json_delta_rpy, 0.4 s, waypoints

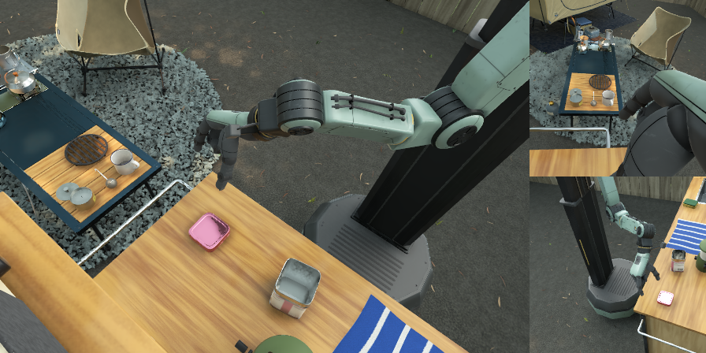R 502 -420 968, 40 -12 -91, -38 -92 -5, 65, tips 20 -2 149, 20 114 150, 8 52 90, -13 49 80. Camera 793 -107 1523, -50 -30 -82, -60 79 8

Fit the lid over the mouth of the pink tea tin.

{"arm": {"position": {"x": 42.1, "y": 45.3, "z": -98.6}, "rotation": {"roll": -3.0, "pitch": 0.4, "yaw": 22.5}, "grip": 0.56, "thumb": {"thumb_x": 0.2, "thumb_y": 0.4, "thumb_z": -0.1}, "index": {"index_x": 0.0, "index_y": 0.2, "index_z": 0.0}, "middle": {"middle_x": 0.0, "middle_y": 0.0, "middle_z": 0.6}, "ring": {"ring_x": 0.0, "ring_y": -0.2, "ring_z": 0.7}}}
